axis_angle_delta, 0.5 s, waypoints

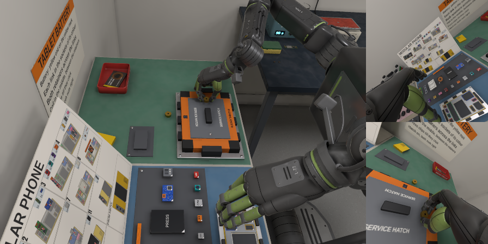R 424 -213 41, 0 1 -100, 95 -31 -1, 13, tips 15 31 124, 24 59 125, 6 58 125, -10 43 56, -22 42 51. L 408 296 248, 0 0 -100, -100 0 0, 96, tips 15 12 123, 21 -106 124, 4 -106 125, -13 -107 122, -28 -104 102. Base. Camera 575 534 710, -7 -68 -73, -100 3 7

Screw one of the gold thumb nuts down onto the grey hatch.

right position: -0.1 0.0 -0.1; rotation: -0.01 0.01 -1.00 66.7; gripper: 0.0; thumb: 0.3 1.9 -0.6; index: -0.3 -1.2 -0.4; middle: 0.0 -0.6 -0.3; ring: 0.0 0.0 0.0; little: 0.0 0.0 0.0
left position: 0.1 0.0 0.0
base: 0.0 0.0 0.0
